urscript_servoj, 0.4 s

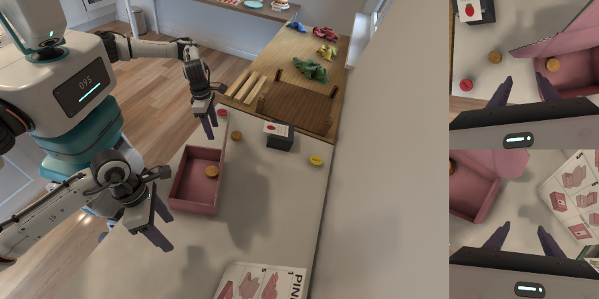R joints 81 58 -71 116 69 -94 28, 500 -282 146, 37 -9 -93, 40 -89 24, 76. L joints 81 35 -72 104 72 -99 68, 509 142 139, 26 1 -97, 5 -100 1, 66. Torso joints 363. Base. Camera 652 -439 740, -9 63 -77, 97 24 8
servoj([1.4054, 1.0141, -1.2399, 2.0225, 1.2101, -1.6392, 0.4850]) # right
rq_move(103) # right
servoj([1.4193, 0.6035, -1.2485, 1.8183, 1.2536, -1.7295, 1.1839]) # left
rq_move(124) # left
set_torso([0.363])
set_base([0.000, 0.000, 0.0000])

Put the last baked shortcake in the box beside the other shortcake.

servoj([1.4056, 1.0131, -1.2404, 2.0215, 1.2096, -1.6401, 0.4851]) # right
servoj([1.4092, 0.7243, -1.2085, 1.5350, 1.3530, -1.7456, 0.8097]) # left
set_base([0.000, 0.000, 0.0003])
